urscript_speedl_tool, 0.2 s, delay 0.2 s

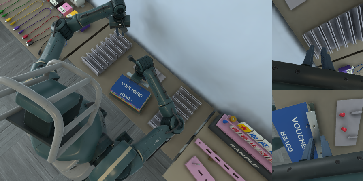R 49 919 382, -9 99 5, 57 0 82, 18. L -55 876 653, 0 100 0, -99 0 -12, 20. Base. Camera 1807, 4 95 32, 100 -4 0

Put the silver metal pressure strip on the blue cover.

speedl(in_tool([-0.001, -0.048, 0.006, 0.00, 0.00, 0.00]), a=5) # right
rq_move(255) # right
speedl(in_tool([0.000, 0.000, 0.000, 0.00, 0.00, 0.00]), a=5) # left
rq_move(209) # left
set_base([0.000, 0.000, 0.00])
